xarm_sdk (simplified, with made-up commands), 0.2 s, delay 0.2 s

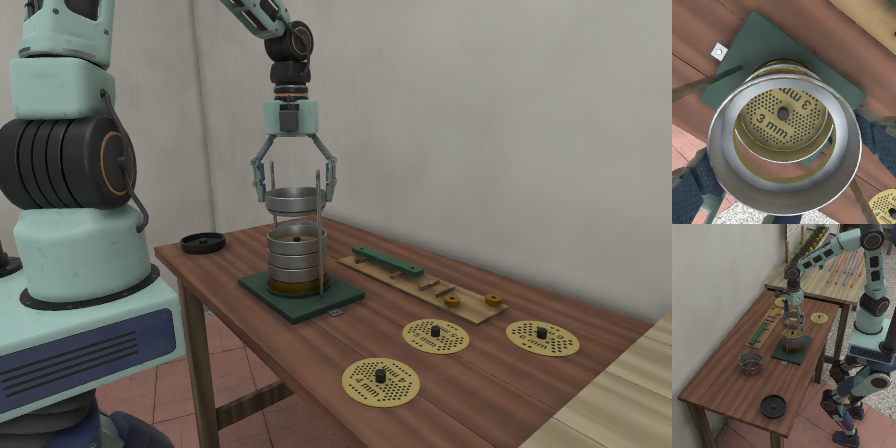R 405 123 202, -1 0 -100, 76 -65 0, 119. Base. Camera -24 -561 373, 59 76 -27, 79 -62 -2
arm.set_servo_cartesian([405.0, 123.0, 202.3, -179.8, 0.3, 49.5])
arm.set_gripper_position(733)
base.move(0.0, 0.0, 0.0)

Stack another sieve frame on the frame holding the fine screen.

arm.set_servo_cartesian([405.5, 123.4, 182.2, -180.1, 0.0, 49.5])
arm.set_gripper_position(674)
base.move(0.0, 0.1, 0.0)
